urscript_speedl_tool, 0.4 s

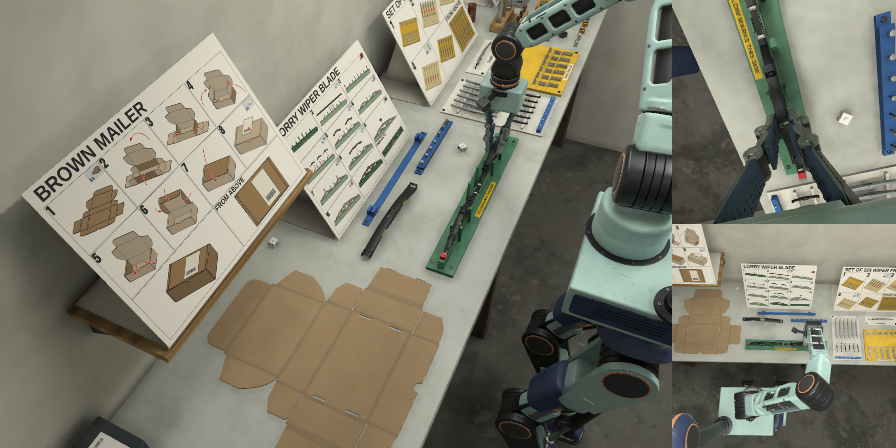R 328 992 1169, 0 100 0, -89 0 46, 14. Base. Camera 1926, -5 73 68, 100 7 0

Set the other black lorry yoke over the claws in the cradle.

speedl(in_tool([0.000, -0.002, 0.014, 0.00, -0.02, -0.02]), a=5)
rq_move(255)
set_base([0.000, 0.000, 0.000])
